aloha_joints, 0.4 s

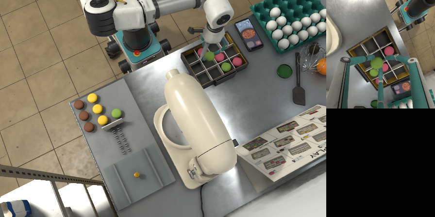R joints 120 6 -100 92 114 -82 -36, 548 129 97, 0 0 -100, -48 88 0, 41, tips 0 -28 199, 20 12 198, -26 15 199. Torso joints 283. Base. Camera 966 -275 1189, -26 11 -96, 48 87 -3
[2.089, 0.097, -1.749, 1.600, 1.994, -1.440, -0.634, 0.23, 0.000, -0.028, 0.199, 0.020, 0.012, 0.198, -0.026, 0.015, 0.199, 0.283, 0.000, 0.000, 0.000]

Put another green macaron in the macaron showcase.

[2.063, 0.094, -1.763, 1.614, 1.963, -1.412, -0.620, 0.15, 0.000, -0.024, 0.198, 0.020, 0.012, 0.198, -0.022, 0.010, 0.198, 0.283, 0.000, 0.000, 0.000]
